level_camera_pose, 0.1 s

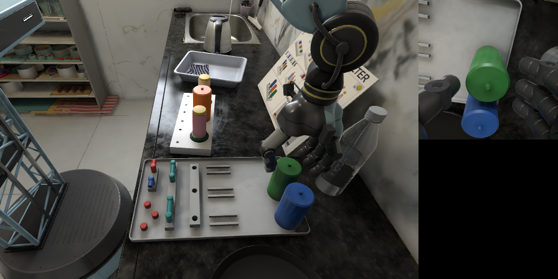R 200 391 342, 1 100 0, 99 0 17, 71, tips 0 -48 176, 30 46 178, 0 46 178, -30 46 178. Base. Camera 516, 2 69 72, 100 -3 0
R550598336501600500599500517071t500500500i500500500m500500500r500500500 B500500500

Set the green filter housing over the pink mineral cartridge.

R550601336501600500599499517070m500499500r500499500
